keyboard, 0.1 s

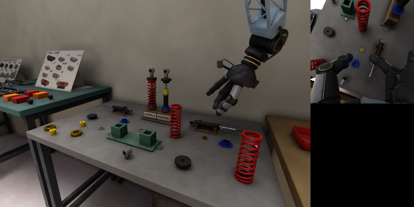R 248 200 593, -47 88 6, 16 2 99, 47, tips 0 -40 176, 30 125 157, 0 30 178, -30 125 157. Camera 343, 0 30 95, 100 0 0

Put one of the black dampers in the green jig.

> d2 f11 w15 e3 j1 x12 thumb 0 1 -1 index 0 -2 2 middle 0 -12 -3 ring 0 -2 2
